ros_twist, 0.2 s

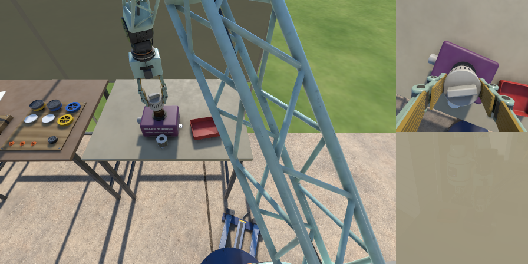R 617 664 212, 1 1 -100, 57 -82 0, 72. Base. Camera 50 235 832, 57 20 -79, 34 -94 0

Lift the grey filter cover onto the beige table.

twist: {linear: {x: -0.092, y: 0.114, z: 0.048}, angular: {x: -0.02, y: 0.01, z: 0.09}}
gripper: {position: 0.063}
cmd_vel: {linear: {x: 0.000, y: 0.000}, angular: {z: 0.00}}
